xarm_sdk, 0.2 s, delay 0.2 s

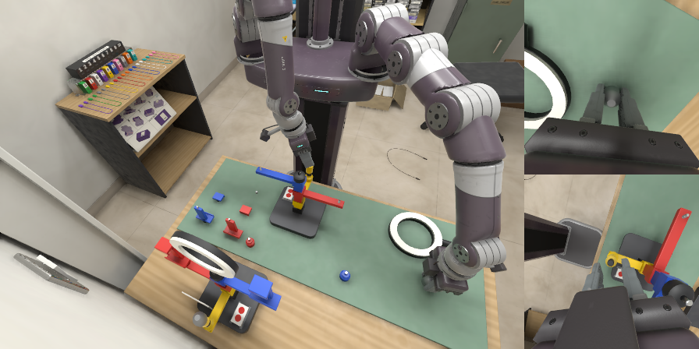R 308 85 182, -12 28 -95, 87 48 4, 33. L 484 490 24, 0 1 -100, 98 19 0, 26. Base. Camera 809 227 765, -53 -33 -78, -41 90 -11
right.set_servo_cartesian([307.6, 84.7, 182.4, 177.8, -17.6, 119.6])
right.set_gripper_position(302)
left.set_servo_cartesian([483.5, 490.0, 24.3, 180.0, -0.4, 100.8])
left.set_gripper_position(237)
base.move(0.0, 0.0, 0.0)

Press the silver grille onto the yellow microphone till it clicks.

right.set_servo_cartesian([319.2, 43.6, 196.3, 166.6, -16.0, 114.7])
left.set_servo_cartesian([483.6, 489.2, 28.8, 179.9, -0.5, 100.9])
left.set_gripper_position(0)
base.move(-0.1, 0.1, 0.0)
